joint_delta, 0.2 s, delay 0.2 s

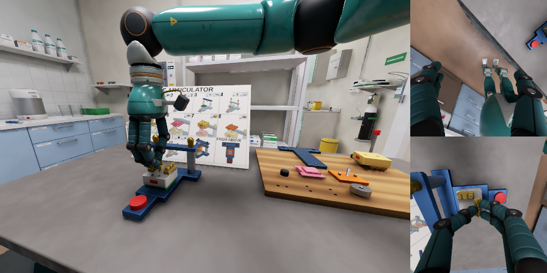R joints 98 41 -76 89 -86 87 109, 487 -50 88, -2 1 -100, -76 65 3, 4, tips 0 -11 146, 12 9 147, -12 10 147. L joints 104 78 -66 115 -69 98 -27, 398 227 232, 0 0 -100, 0 -100 0, 126, tips 0 75 145, 12 -74 147, -12 -74 147. Torso joints 467. Base. Head -24 14. Camera 193 -38 206, 88 -39 -25, -41 -91 0

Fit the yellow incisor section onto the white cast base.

R496500499500499497504496t500507498i500495498m500495498 B500500500
